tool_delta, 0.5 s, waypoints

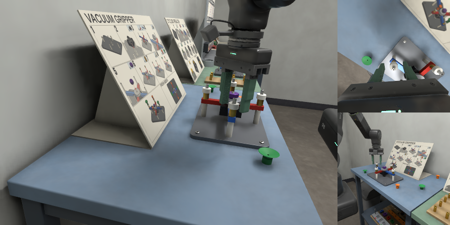R 154 163 500, 0 100 0, -52 0 86, 51. Camera 257, 2 36 93, 100 -5 0

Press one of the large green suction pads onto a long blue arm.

R467473476500500495500
